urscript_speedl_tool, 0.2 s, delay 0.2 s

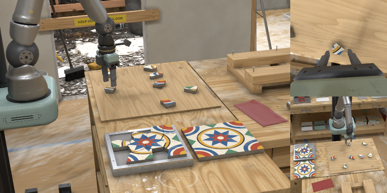R -175 666 1802, 0 100 0, 50 0 -87, 60. Base. Camera 723, -2 38 92, 100 5 0

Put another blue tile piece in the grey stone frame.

speedl(in_tool([0.000, -0.001, 0.045, 0.00, 0.00, -0.04]), a=5)
rq_move(116)
set_base([0.000, 0.000, 0.00])
